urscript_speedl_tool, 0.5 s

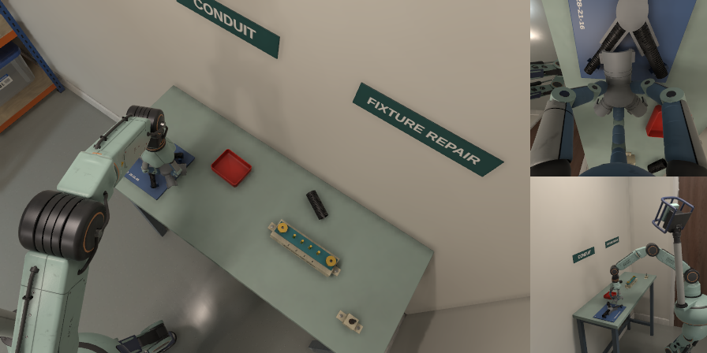R -256 991 476, -1 100 -1, 88 1 47, 36, tips 0 -25 146, 23 13 146, -23 14 146. Base. Camera 1079, 4 91 42, 100 -5 0

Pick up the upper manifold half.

speedl(in_tool([0.172, -0.061, 0.004, -0.01, -0.01, 0.17]), a=5)
rq_move(216)
set_thumb([0.000, 0.000, 0.000])
set_index([0.000, 0.000, 0.000])
set_middle([0.000, 0.000, 0.000])
set_base([0.000, 0.000, 0.000])
